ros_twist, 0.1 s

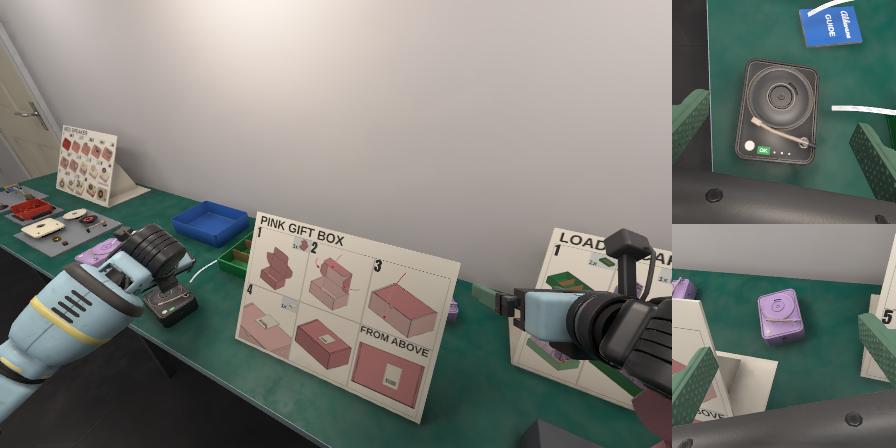R 514 -225 261, 82 8 -56, 9 -100 -1, 110. L 591 472 117, 36 52 -78, 82 -57 0, 110. Base. Camera 203 12 569, 83 11 -55, 13 -99 0

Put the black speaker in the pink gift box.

right_twist: {linear: {x: 0.000, y: 0.000, z: 0.000}, angular: {x: 0.00, y: 0.00, z: 0.00}}
right_gripper: {position: 0.110}
left_twist: {linear: {x: 0.014, y: 0.053, z: -0.033}, angular: {x: -0.01, y: 0.05, z: 0.23}}
left_gripper: {position: 0.110}
cmd_vel: {linear: {x: 0.000, y: 0.000}, angular: {z: 0.00}}
